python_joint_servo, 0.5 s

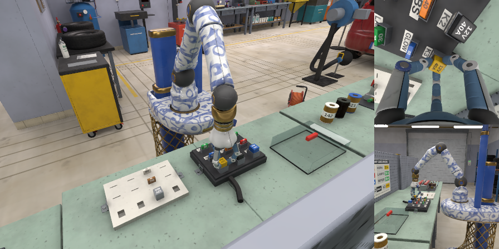R joints 1 27 -12 109 9 44 -18, 492 -75 929, 2 1 -100, 100 -1 2, 24, tips 0 -17 145, 19 11 146, -18 10 145. Torso joints 541. Base. Camera 916 -417 1450, -74 37 -56, 47 88 -4
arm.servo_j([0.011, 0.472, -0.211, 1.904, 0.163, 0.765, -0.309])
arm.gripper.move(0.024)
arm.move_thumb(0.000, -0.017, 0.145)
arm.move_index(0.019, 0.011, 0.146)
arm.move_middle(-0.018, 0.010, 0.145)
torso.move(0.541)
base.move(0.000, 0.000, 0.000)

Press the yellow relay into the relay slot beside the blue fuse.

arm.servo_j([0.002, 0.465, -0.217, 1.891, 0.150, 0.792, -0.296])
arm.gripper.move(0.034)
arm.move_thumb(0.000, -0.026, 0.145)
arm.move_index(0.025, 0.015, 0.146)
arm.move_middle(-0.024, 0.014, 0.146)
